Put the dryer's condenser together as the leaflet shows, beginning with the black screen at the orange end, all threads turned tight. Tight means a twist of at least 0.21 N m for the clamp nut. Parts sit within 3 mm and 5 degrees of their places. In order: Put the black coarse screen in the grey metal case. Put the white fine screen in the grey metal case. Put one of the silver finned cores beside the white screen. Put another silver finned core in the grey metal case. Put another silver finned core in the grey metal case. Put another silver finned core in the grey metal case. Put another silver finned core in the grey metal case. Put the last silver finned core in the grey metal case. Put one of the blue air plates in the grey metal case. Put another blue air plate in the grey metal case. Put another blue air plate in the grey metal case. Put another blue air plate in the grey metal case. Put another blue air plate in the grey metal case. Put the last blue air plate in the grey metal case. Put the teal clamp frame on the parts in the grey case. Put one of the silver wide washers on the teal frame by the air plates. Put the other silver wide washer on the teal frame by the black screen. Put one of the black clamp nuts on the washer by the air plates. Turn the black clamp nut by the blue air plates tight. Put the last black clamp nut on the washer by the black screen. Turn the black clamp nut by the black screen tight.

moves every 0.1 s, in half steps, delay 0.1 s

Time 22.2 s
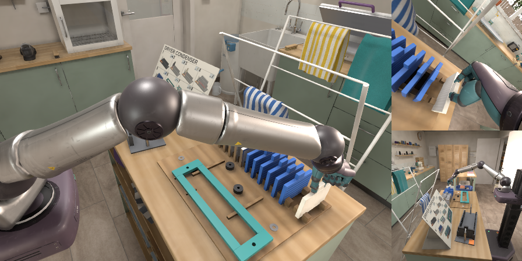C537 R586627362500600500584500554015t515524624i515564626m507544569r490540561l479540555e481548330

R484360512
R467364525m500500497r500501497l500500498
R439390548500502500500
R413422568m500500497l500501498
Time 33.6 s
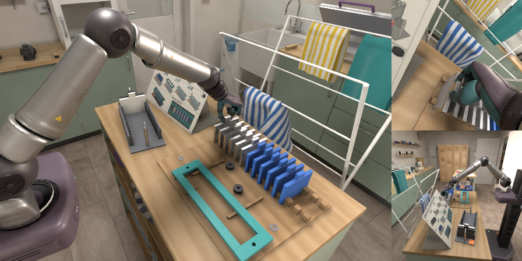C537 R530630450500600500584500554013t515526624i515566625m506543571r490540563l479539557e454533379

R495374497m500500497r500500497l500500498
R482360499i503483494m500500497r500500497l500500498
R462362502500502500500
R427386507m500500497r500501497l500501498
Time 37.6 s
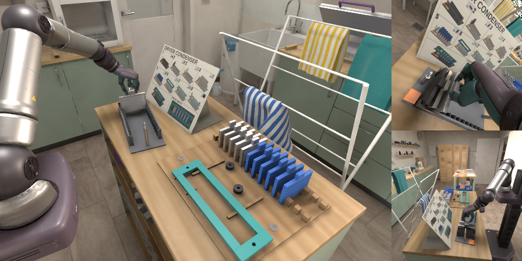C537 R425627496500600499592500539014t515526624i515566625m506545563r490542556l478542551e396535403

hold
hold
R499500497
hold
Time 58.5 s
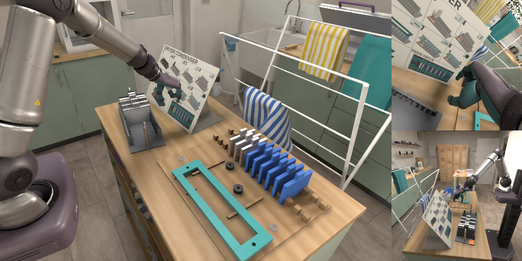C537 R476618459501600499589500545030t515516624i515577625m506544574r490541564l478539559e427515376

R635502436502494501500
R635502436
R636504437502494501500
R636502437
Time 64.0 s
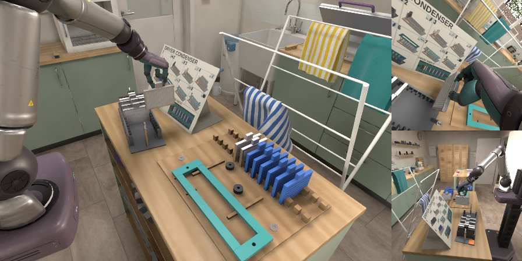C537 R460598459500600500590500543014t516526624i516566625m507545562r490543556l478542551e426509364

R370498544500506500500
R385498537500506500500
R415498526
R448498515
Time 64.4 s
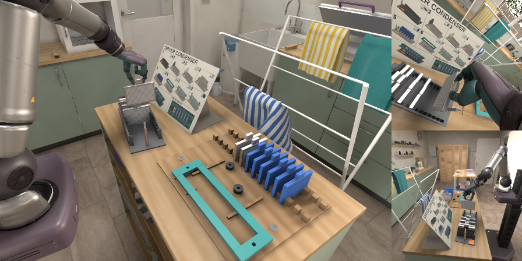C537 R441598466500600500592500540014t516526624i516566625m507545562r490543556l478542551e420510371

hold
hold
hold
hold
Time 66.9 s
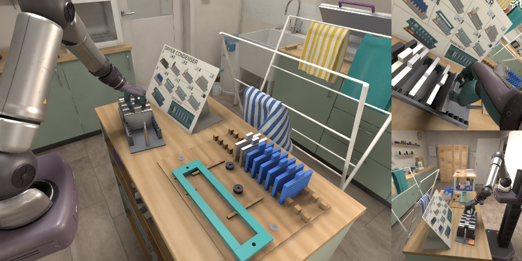C537 R437631468500600498592501540016t516525625i516567625m507545562r490543556l478542551e421521388

R541426480500498500500t500490500i500510500m500499505r500498503l500498504
R571424467t499491500i499508500m500499506r500499503l500499503
R602440454500496500500t499495500m500500506r500498506l501498506
R619464447500496500500t499500500m500500506r500499504l501499504
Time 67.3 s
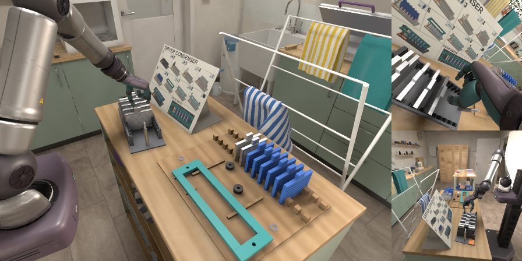C537 R443621465500600498591501541030t516515625i516577625m507544568r490542559l478540554e422517382

R631482443502494501500m500500505l500500503e544484449
R633492442m500499504r500500502l500500502e547490453
R636496441503494499500r500500502e548494456
R635498438501494498500r500500502
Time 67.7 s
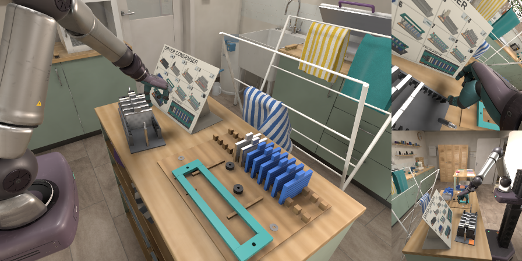C537 R464618457499600499590501543029t515516625i515577625m507543574r490541563l478539558e428514373

R635498438501494498500r500500502l501500501
R635500438501494498500
R637500439
R637502439500494500500
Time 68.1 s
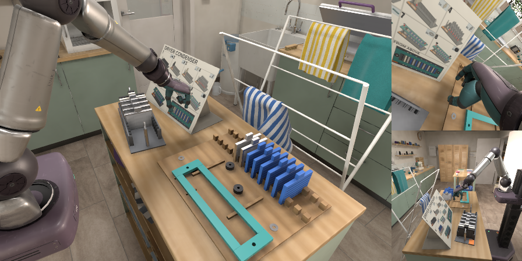C537 R485618448500600499589501546029t515516625i515577625m507543574r490541566l479539559e436513367

R637504439502494501500
R637504439
R637502439503494499500
R635502438e581536449
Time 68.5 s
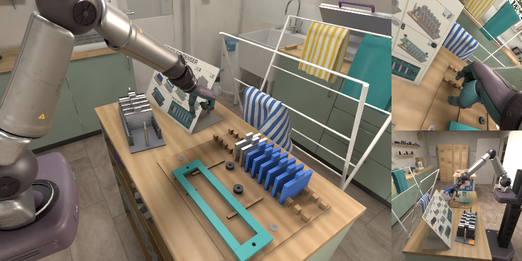C537 R507619439499600499587501549029t515516625i515577625m507543574r490541566l479539559e445516362

R637502439501494498500
R637504439501494498500
R637506439
R632510441503496499500
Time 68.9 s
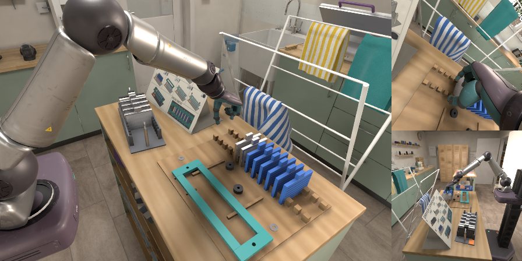C537 R528620430500600499586501552029t515516625i515577625m507543574r490541566l479539559e458522354

R609524449503496499500
R582536461
R548532476
hold
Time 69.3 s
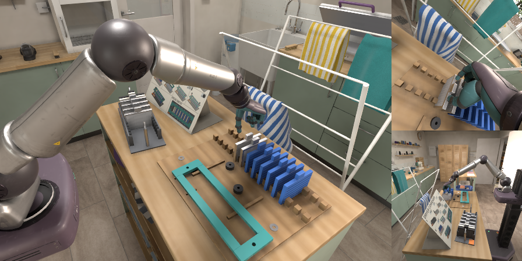C537 R545624423500600500585500553029t515516625i515577625m507543574r490541566l479539559e469531347

hold
hold
R499500497
hold
R499502497t500505500i500495500
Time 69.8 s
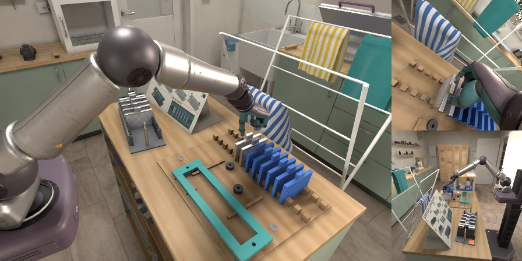C537 R547625422500600500584500553029t515516625i515577625m507543574r490541566l479539559e471534347

R499510497500498500500
R499522497t500505500i500495500
R499530497t500505500i500495500
R498534499t500505500i500495500
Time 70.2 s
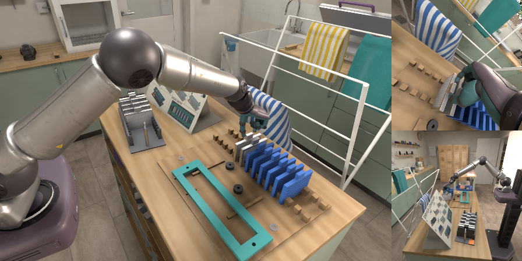C537 R547628422500600500584500554021t515521625i515572625m507543574r490541566l479539559e472535347

R497524498t500505500i500495500
Rt500505500i500495500
Rt500502500i499500500
Rt501506498i501493498
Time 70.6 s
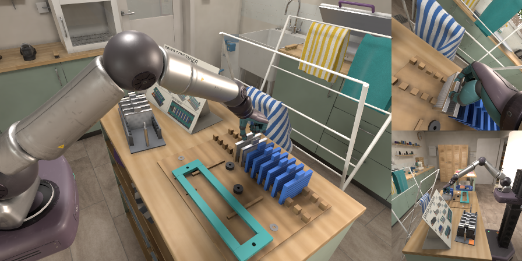C537 R547631422500600500584500554015t515526625i515568626m507543574r490541566l479539559e473536348

Rt501513496i502486496m500500497r500500497l500500498
Rt501518495i503480494
R498494499i502482494m500500497r500500497l501500497
R499472497t501518495m500500497r500500497
R499444497m500500497l501501498
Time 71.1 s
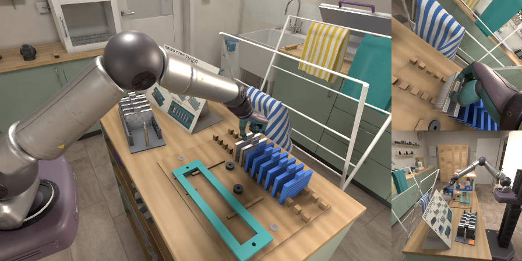C537 R547631422500600500584500554013t515527624i515566625m507543571r490541563l479539557e473536348

R501406498i503483495m500500497r500500497l500500498e485474473
R497378498e480466470
R486364501m500500497r500501497l500500498e469458473
R468362507e460452482
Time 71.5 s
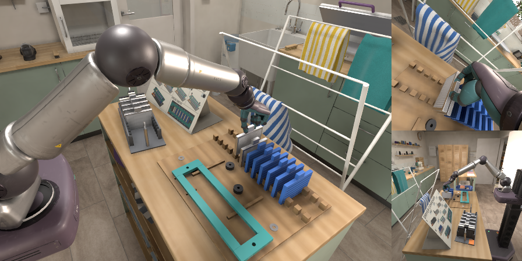C537 R547620422500600500584500554013t515527624i515566625m507543567r490540560l479539554e470532345

R436384519500502500500m500500497r500501498l500501498e446444495
R407412531500504500500
R382448539500506500500
R368472543499506502500t502518495m500501499r500501499l500501499
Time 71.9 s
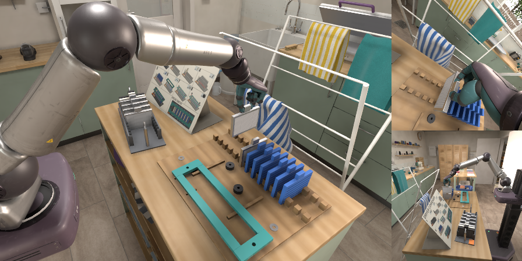C537 R540602425500600500584499554013t515527624i515566625m507543564r490542557l478540552e462524343

R361488544499506502500
R360494545500506500500
R358498544500508500500
R358498544
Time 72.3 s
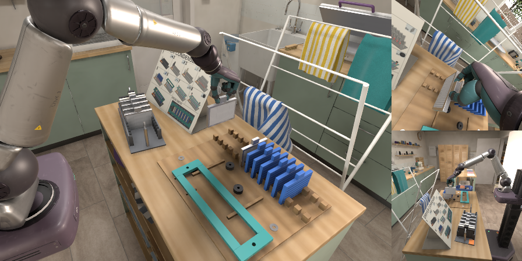C537 R519598432500600500586500551013t515527624i515566625m507544563r490542556l478541551e450514347

R358498544500506500500e438472525
R361498544500506500500
R361498544500508500500
R359498543
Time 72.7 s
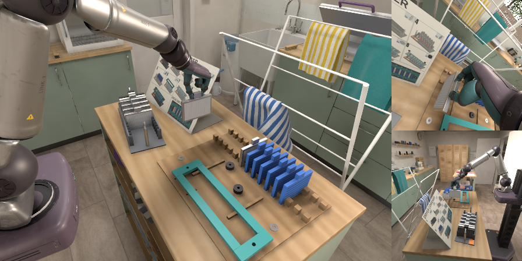C537 R497598440500600500588500547013t515527624i515566625m507544563r490542556l478541551e439509351

R358498544500506500500
R358496544500506500500
R358498544499506502500
R360498545499506502500
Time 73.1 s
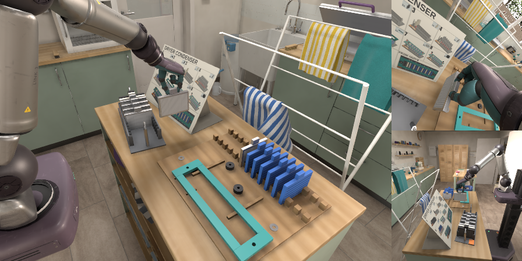C537 R475599447500600500590499544013t515527624i515566625m507544563r490542556l478541551e431507355

R360498545500506500500
R364498543500508500500
R377498536e484510541
R398498530
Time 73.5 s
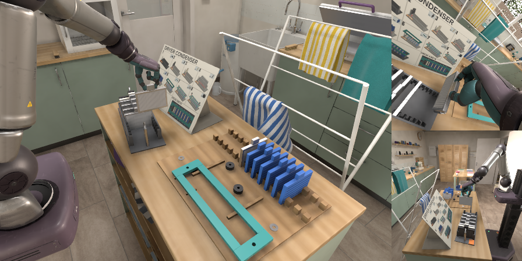C537 R453599455500600500591500541013t515527624i515566625m507544563r490542556l478541551e426507361

R432496519500502500500
hold
hold
hold
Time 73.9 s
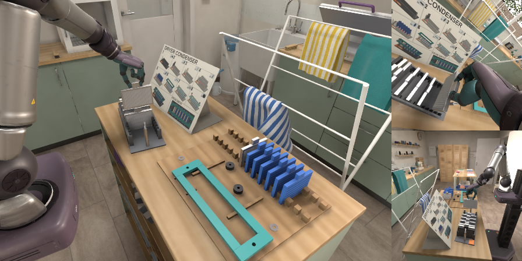C537 R440598459500600500592500539013t515527624i515566625m507544563r490542556l478541551e424508365

hold
R499522497501502503500
R500548496
R501586494
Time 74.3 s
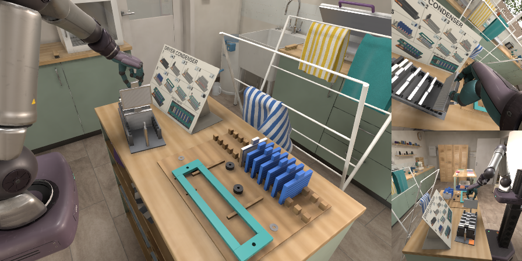C537 R440599459500600500592500539013t515527624i515566625m507544563r490542556l478541551e424509366

R503606495
R500604496
R499586497
R497576496
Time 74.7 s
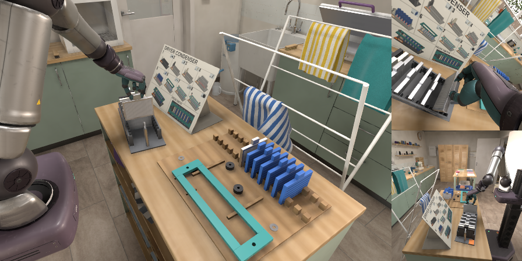C537 R440613459499600500592501538013t515527624i515566625m507544563r490542556l478541551e426512372

R498576495
R497574496e511532541
R500564496e511530538
R499542497
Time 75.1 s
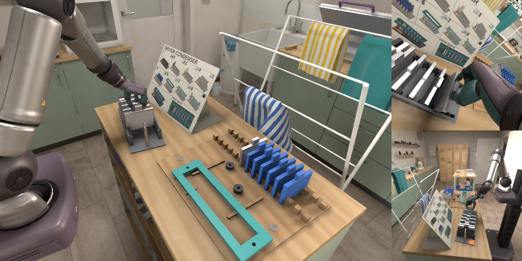C537 R440626459499600500592501538013t515527624i515566625m507544563r490542556l478541551e427516379

hold
hold
hold
hold
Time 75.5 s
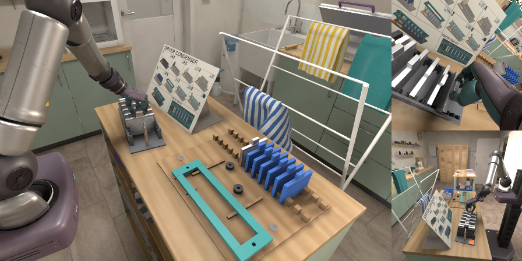C537 R440631459499600500592501538013t515527624i515566625m507544563r490542556l478541551e428519382

R499498497t502514496i501487496
R499494497t501505499i501495499
R503472495t500499500i500501500
R514448492t500497500i501503500
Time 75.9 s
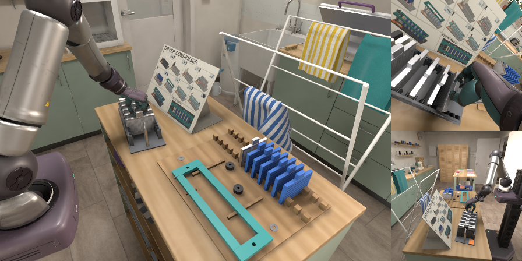C537 R440631459499600500592501538014t515526624i515567625m507544563r490542556l478541551e428519382

R540428481t500495500i500505500
R570422468500498500500t500490500i500510500m500499505r500499502l500499501
R601440458500496500500t500492500i500508500m500499507r500498506l501498505
R620464450500494500500t500496500i500504500m500499507r500500505l500499504
